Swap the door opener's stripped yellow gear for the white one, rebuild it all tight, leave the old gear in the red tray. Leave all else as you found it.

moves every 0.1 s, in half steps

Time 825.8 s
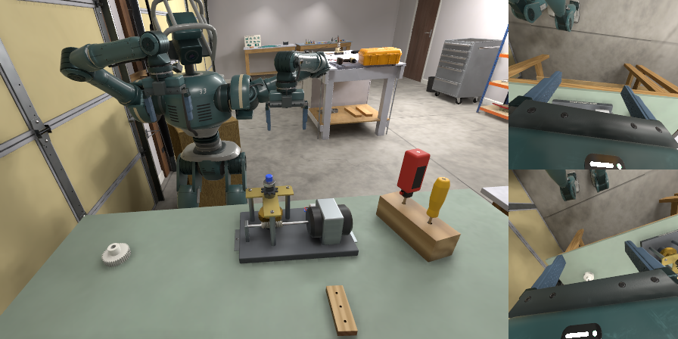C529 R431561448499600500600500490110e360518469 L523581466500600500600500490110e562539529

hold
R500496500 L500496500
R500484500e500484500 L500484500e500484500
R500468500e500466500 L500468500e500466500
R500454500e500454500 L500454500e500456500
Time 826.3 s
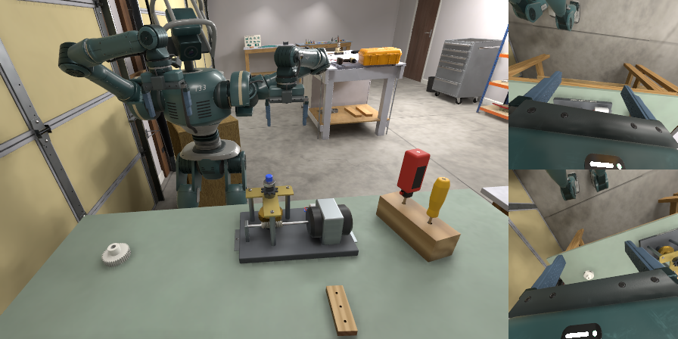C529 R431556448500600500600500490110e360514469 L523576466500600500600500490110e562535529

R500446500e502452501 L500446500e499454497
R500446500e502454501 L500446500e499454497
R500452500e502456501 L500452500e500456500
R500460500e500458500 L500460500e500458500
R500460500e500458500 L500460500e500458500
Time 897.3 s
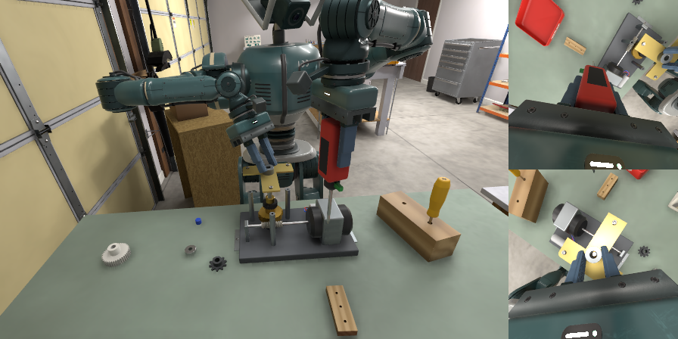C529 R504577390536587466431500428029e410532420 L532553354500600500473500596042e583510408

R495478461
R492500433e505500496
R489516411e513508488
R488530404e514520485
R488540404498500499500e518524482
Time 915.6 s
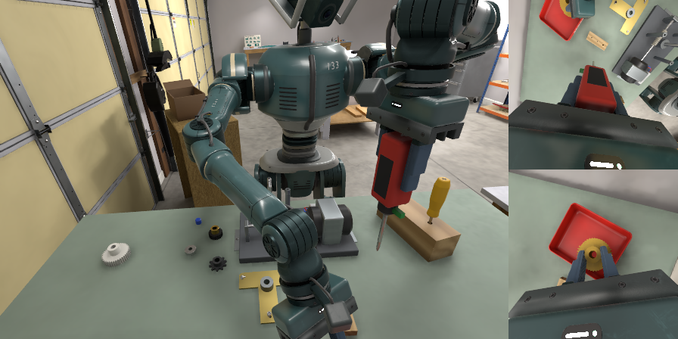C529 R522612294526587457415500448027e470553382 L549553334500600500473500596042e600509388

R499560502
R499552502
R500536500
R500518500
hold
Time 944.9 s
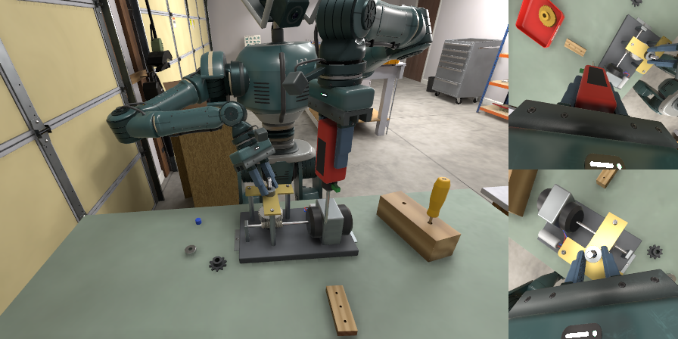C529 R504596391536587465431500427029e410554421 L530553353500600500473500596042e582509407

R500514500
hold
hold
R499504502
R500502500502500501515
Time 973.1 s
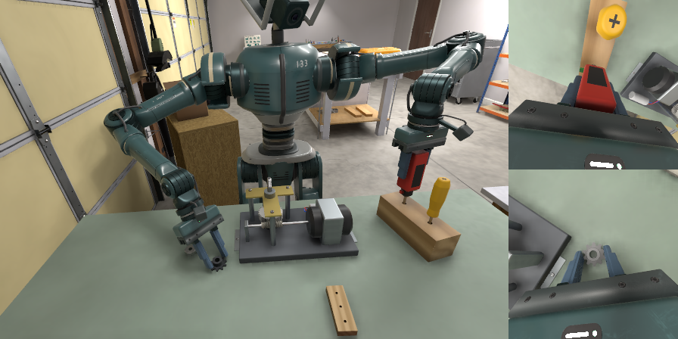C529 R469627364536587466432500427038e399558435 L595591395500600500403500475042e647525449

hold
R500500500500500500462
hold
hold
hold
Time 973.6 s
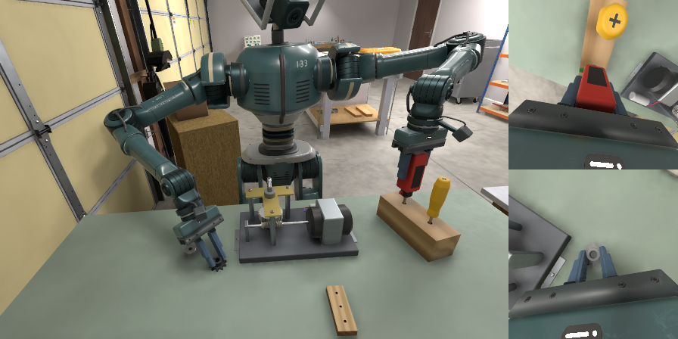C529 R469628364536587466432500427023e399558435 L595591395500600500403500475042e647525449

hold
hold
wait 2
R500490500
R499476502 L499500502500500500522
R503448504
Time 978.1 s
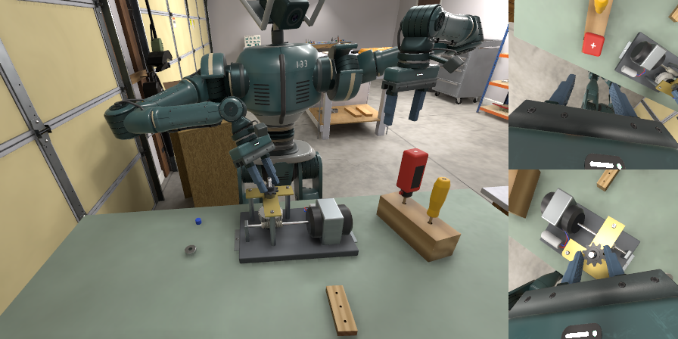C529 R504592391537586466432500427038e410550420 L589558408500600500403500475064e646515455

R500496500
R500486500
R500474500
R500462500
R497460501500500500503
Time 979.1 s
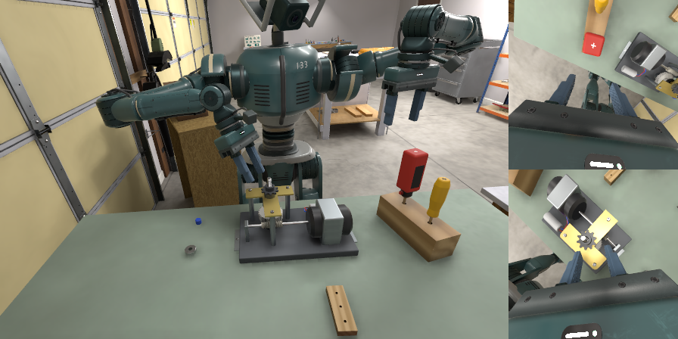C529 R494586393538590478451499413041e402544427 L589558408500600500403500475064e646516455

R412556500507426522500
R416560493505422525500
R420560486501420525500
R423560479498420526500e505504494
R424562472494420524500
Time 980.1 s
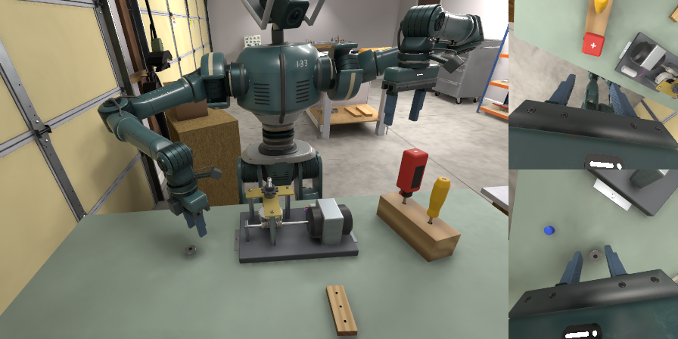C529 R453617379503600503574500433041e400550431 L589558408500600500403500475064e646515455

R471528469492474507500
R486514484
R496504494497496501500
hold
hold
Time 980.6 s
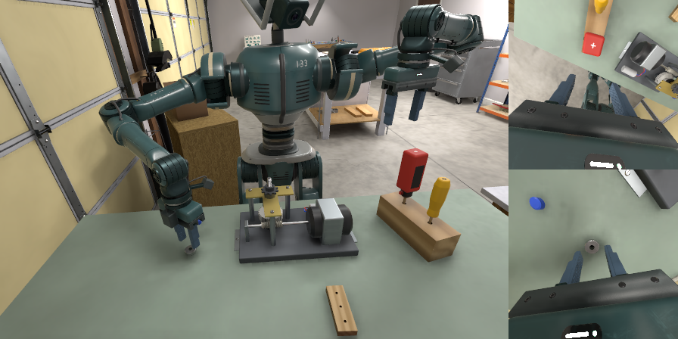C529 R449621375500600500582500442041e401551430 L589558408500600500403500475064e646515455

hold
R499516502
R496534503
R497540501
R500534500
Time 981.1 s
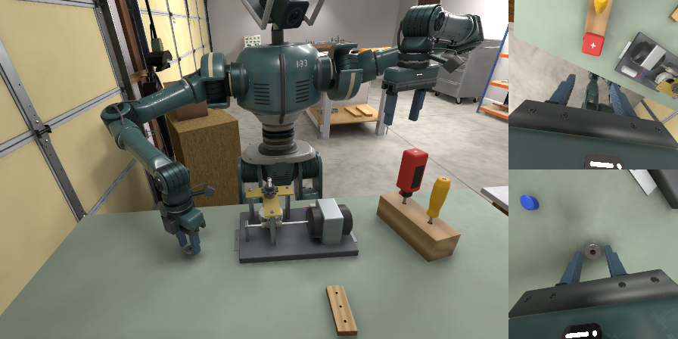C529 R449627375500600500582500442041e401553430 L589558408500600500403500475064e646515455

R502518501
hold
R500500500
R500500500500500500460
hold
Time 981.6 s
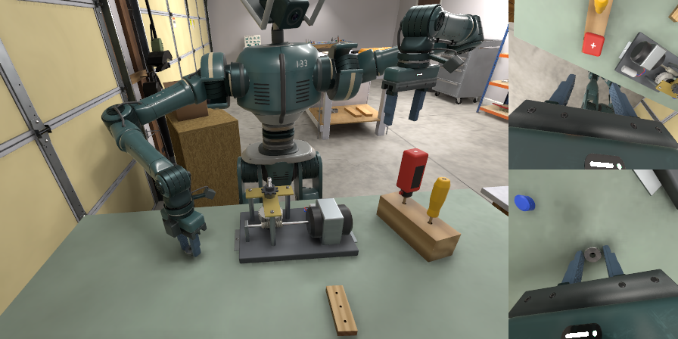C529 R449628375500600500582500442032e402554430 L589558408500600500403500475064e646515455

R500500500
hold
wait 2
R500490500
R500476500500498500500
R506450501500484500500
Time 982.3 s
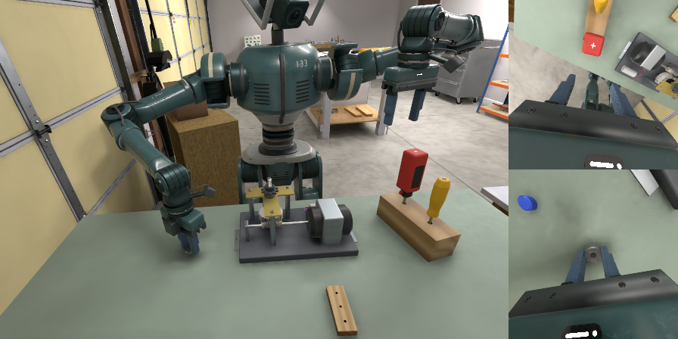C529 R449627375500600500582500442028e401553430 L589558408500600500403500475064e646515455

R516426504500468500500
R532410507500454500500e500464491
R550406512500442500500e511460479
R566412516500434500500
R577418517500428500500
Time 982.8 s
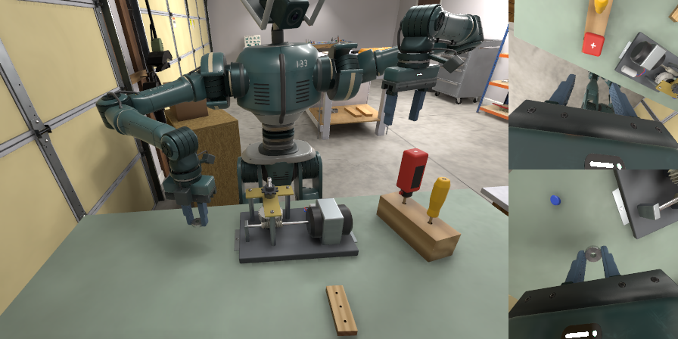C529 R457607377500600500597500476028e402544427 L589558408500600500403500475064e646515455

R585428519500424500500
R589434519500422500500
R591440520500422500500
R595442521500424500500
R598448523500426500500
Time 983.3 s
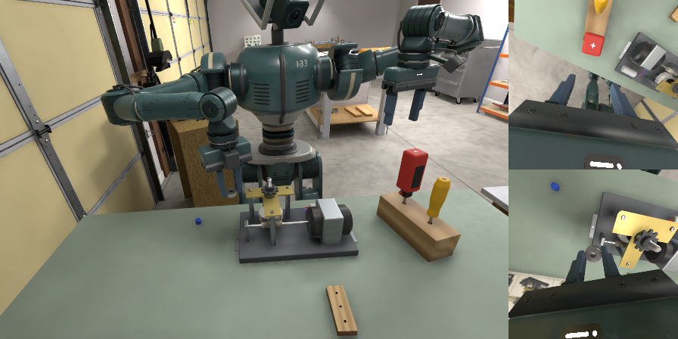C529 R482587383500600500586500550028e415539415 L589558408500600500403500475064e646515455

R599454522500430500500
R599462522500438500500
R593474521500448500500
R571494516500464500500
R543510508501478498500
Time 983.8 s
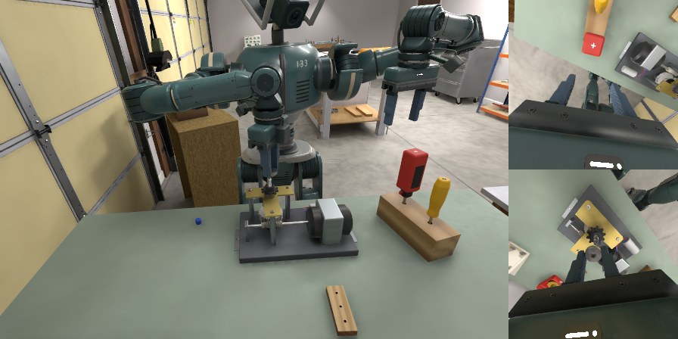C529 R505579388499600500552500586028e434535404 L589558408500600500403500475064e646515455

R519512503501490498500
hold
R500502500498500499500
hold
hold
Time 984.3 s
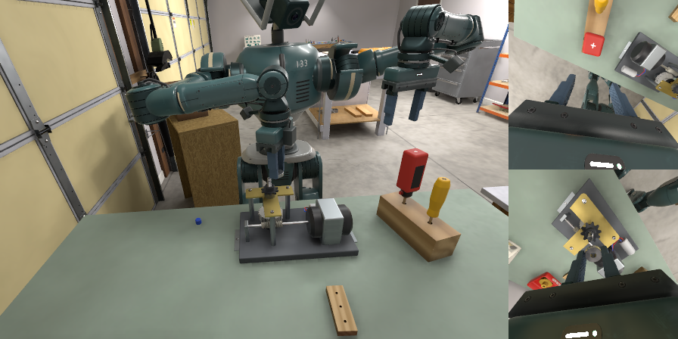C529 R509581388500600500546500589028e436536403 L589558408500600500403500475064e646515455

hold
R485504508500494500500
R473508513500490500500
R475506514500490500500e474496511
R484504510
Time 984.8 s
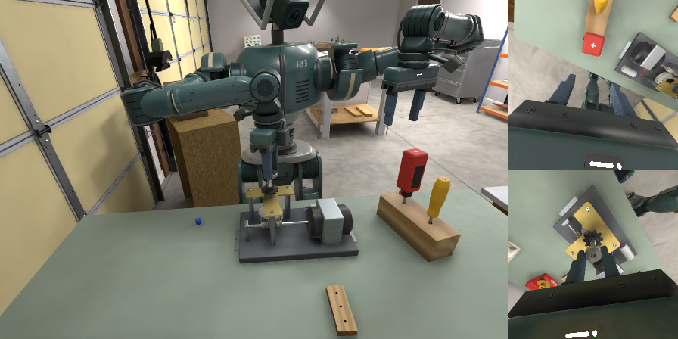C529 R505582390500600500542500591028e431536405 L589558408500600500403500475064e646515455

R494510504502496501500
R497516501
R500522500
R500524500
R500522500
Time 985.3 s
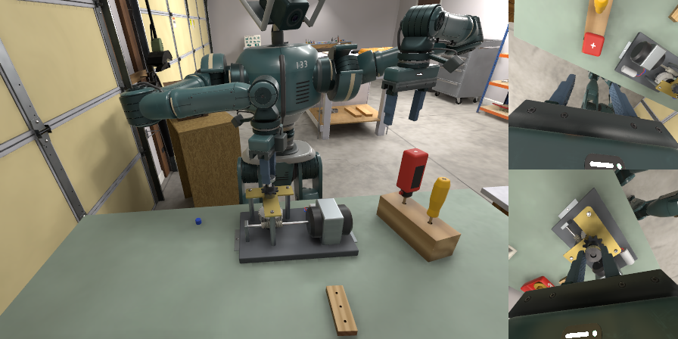C529 R504586391500600501539499592028e430538405 L589558408500600500403500475064e646515455

R500520500498508499500
R500512500500550500500
R501510498502594501500
R501510498502618501500
R501510498502622501500
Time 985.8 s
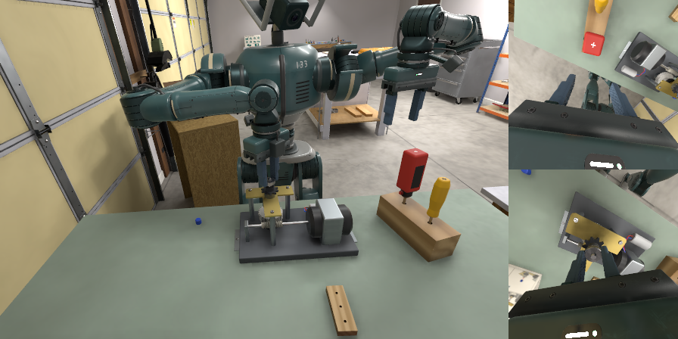C529 R504588391500600500582500558028e430539405 L589558408500600500403500475064e646515455

R501510498503624499500
R501510498503622499500
R501510498501622498500
R501510498500622500500
R501510498503624499500e500498500
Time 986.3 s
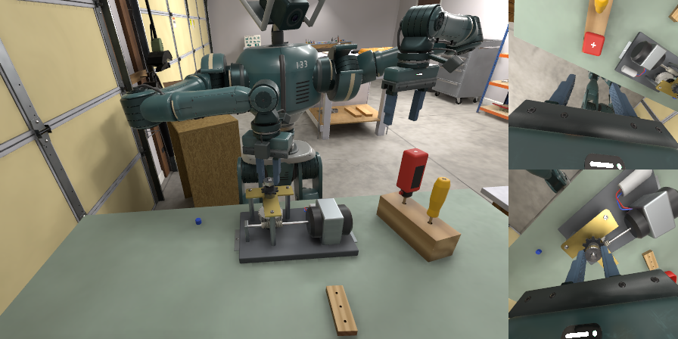C529 R504588391500600500588500453028e430539405 L589558408500600500403500475064e646515455

R498510499503622499500
R498510499503622499500
R498510499502624501500
R498510499502622501500
R498510499503622499500
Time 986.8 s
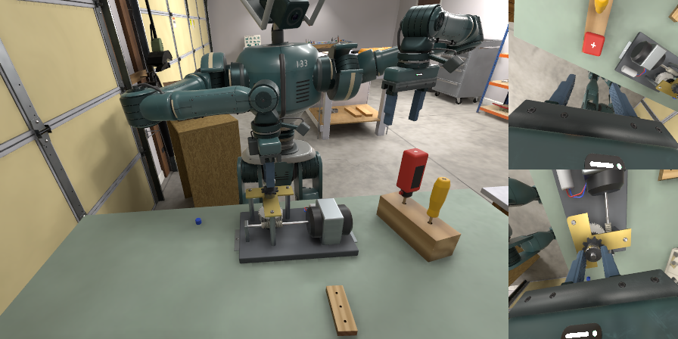C529 R504588391500600499498499400028e430538405 L589558408500600500403500475064e646515455

R498510499503622499500
R500508500503622499500e500500500
R500508500504622500500e502496501
R499508502504624500500
R499508502503624499500
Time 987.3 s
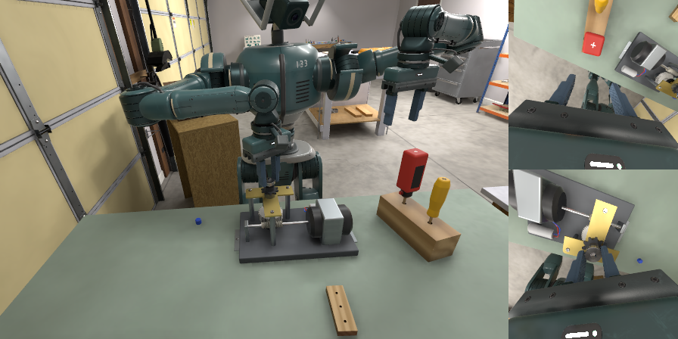C529 R504588391500600499416500446028e430537406 L589558408500600500403500475064e646515455

R499508502503622499500
R499508502503622499500
R500508500503622499500
R500508500503624499500
R502508501503624499500
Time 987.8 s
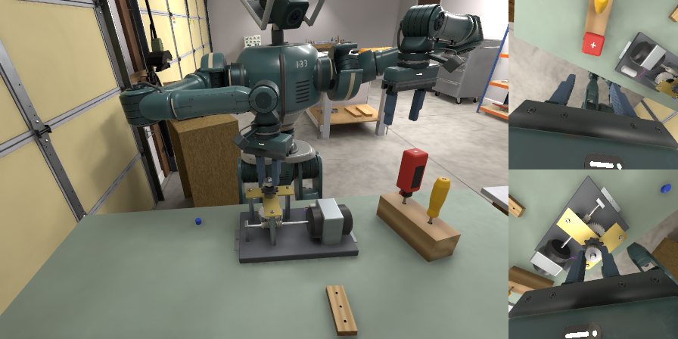C529 R504588391500600499414500551028e430537406 L589558408500600500403500475064e646515455

R502508501503622499500e500496500
R502508501503616499500
R502508501503574499500
R502508501503530499500
hold
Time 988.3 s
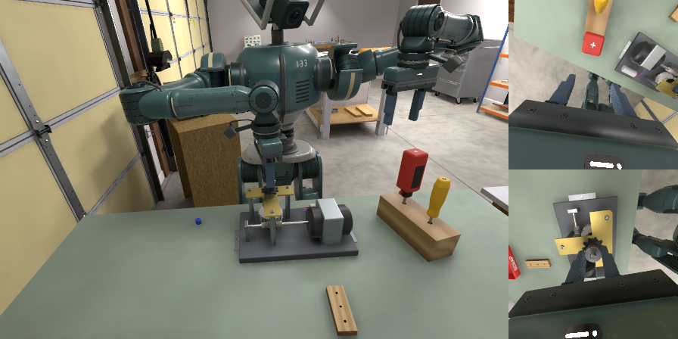C529 R504588391500600499484501599028e430536406 L589558408500600500403500475064e646515455

hold
R502508501501500498510
hold
hold
hold
hold
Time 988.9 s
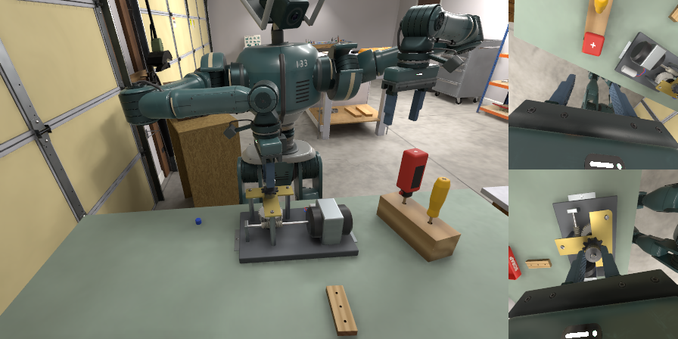C529 R504588391500600499484501599028e430537406 L589558408500600500403500475064e646515455

hold
hold
hold
R500500500500492500500
R499500497500450500500
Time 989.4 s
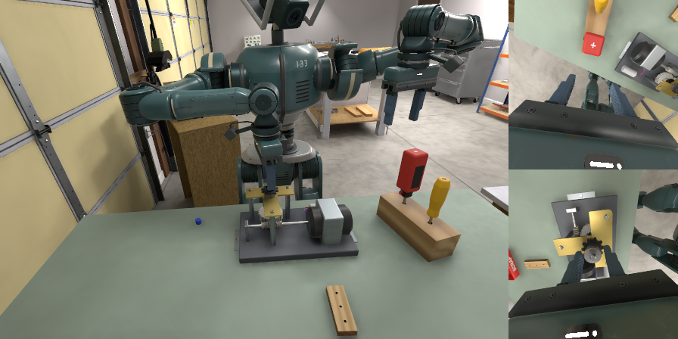C529 R504589391500600500482500598038e430537406 L589558408500600500403500475064e646515455

R498500499499406502500
R500498500497382501500
R502498501498376499500
R500500500500376500500
R498500499500376500500
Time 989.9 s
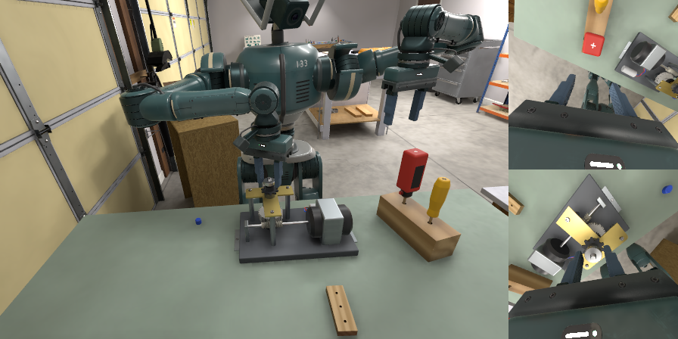C529 R504589391500600500408500539038e430538406 L589558408500600500403500475064e646515455

R500500500498376499500e500498500
R500500500498376499500
R500500500497378501500
R500500500497376501500
R500500500498376499500
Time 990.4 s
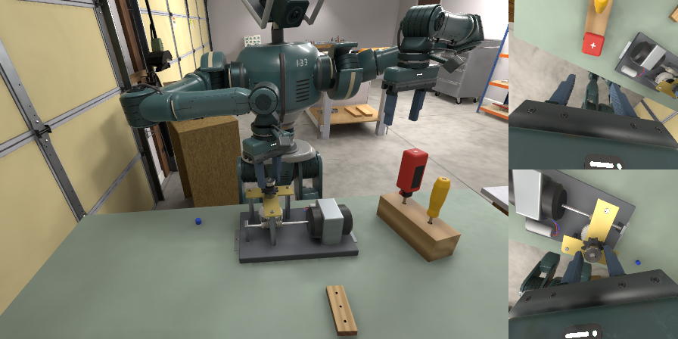C529 R504589391500600500425500434038e430538406 L589558408500600500403500475064e646515455

R500500500500376500500
R498498499500376500500
R500498500498376499500
R500500500498376499500
R500500500497376501500
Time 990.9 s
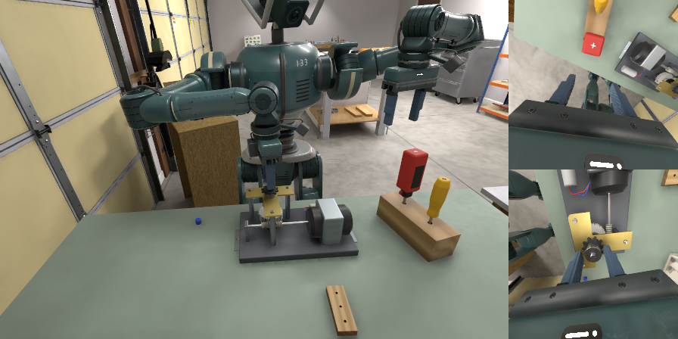C529 R504589391500600500516500401038e430539406 L589558408500600500403500475064e646515455

R500500500497376501500
R500500500500376500500e498496499
R499500502500376500500
R498498499498376499500
R500498500498376499500
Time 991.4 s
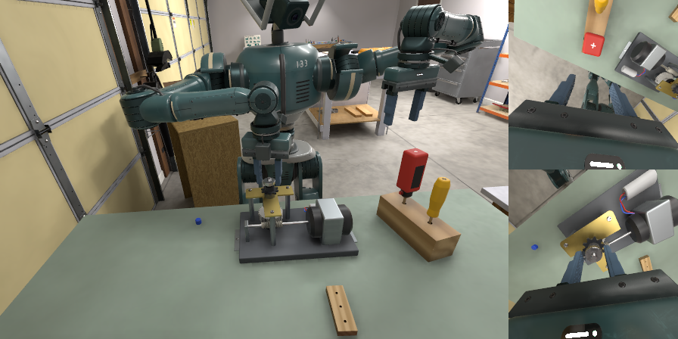C529 R503589391500600500599500483038e430539406 L589558408500600500403500475064e646515455

R500500500499386502462
R500500500499426502500
hold
R498500499500496500500
R498500499500508500500
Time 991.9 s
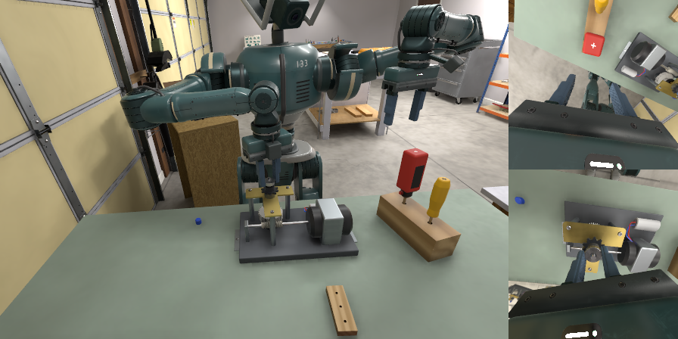C529 R504589391500600500593500537028e430540406 L589558408500600500403500475064e646515455

R498500499500550500500
R498500499500596500500
R498500499502620501500e498492499
R498500499502626501500
R498500499500626500500
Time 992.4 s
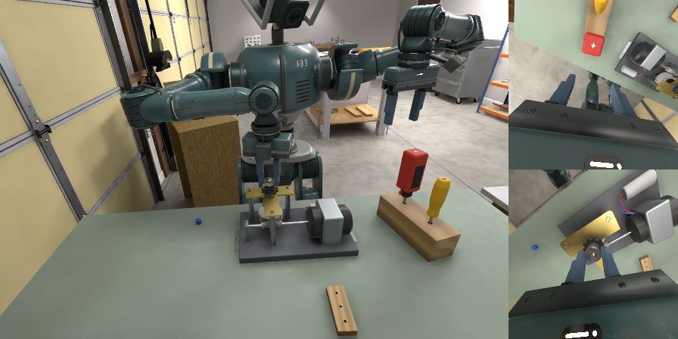C529 R504589391500600500592500461028e430539405 L589558408500600500403500475064e646515455

R498500499500626500500
R498500499503628499500
R498500499503626499500
R498500499502624501500
R497500501502626501500e501494498
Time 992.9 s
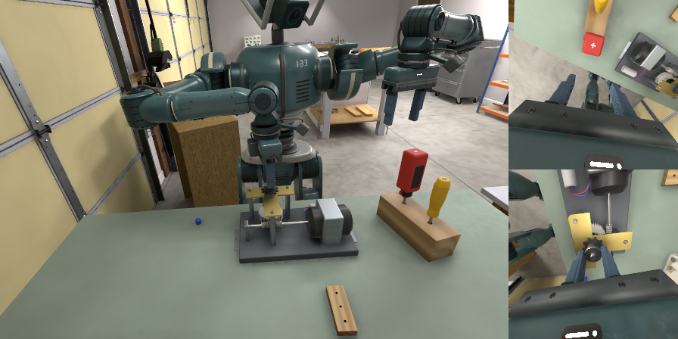C529 R504589391501600500516500401028e430539406 L589558408500600500403500475064e646515455

R497500501502626501500
R497500501502624501500
R497500501502622501500
R498500499502624501500
R498500499503624499500e499494502
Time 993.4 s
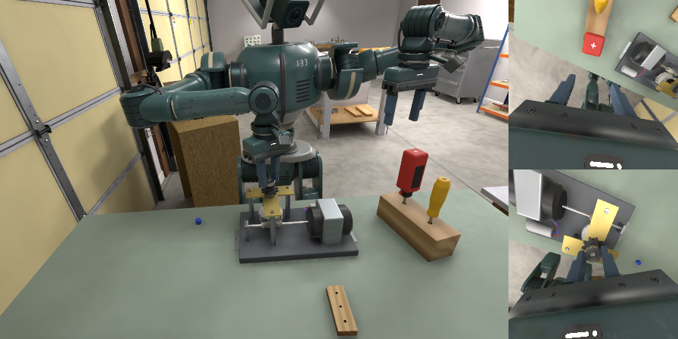C529 R504589391500600499412500453028e430538406 L589558408500600500403500475064e646515455

R498500499503624499500
R498500499503624499500
R498500499503624499500
R498500499503626499500
R498500499501624498500
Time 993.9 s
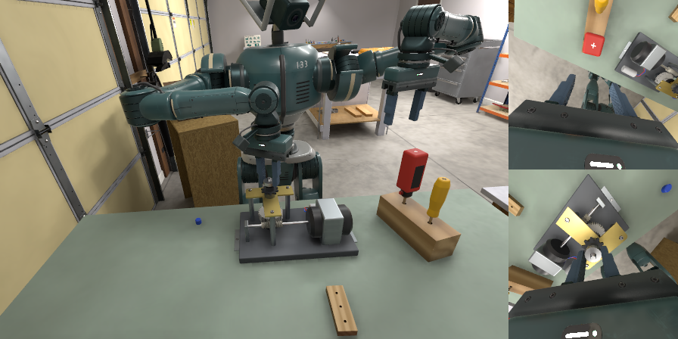C529 R504589391500600500420500559028e430538406 L589558408500600500403500475064e646515455

R498500499500624500500
R498500499502614501500e500490500
R498500499502574501500
hold
hold
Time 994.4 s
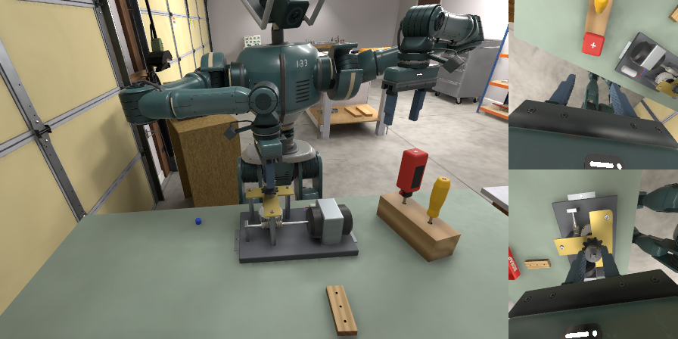C529 R504589391500600500484500599028e430536406 L589558408500600500403500475064e646515455

R498500499500500500500
hold
hold
R498500499500500500510
hold
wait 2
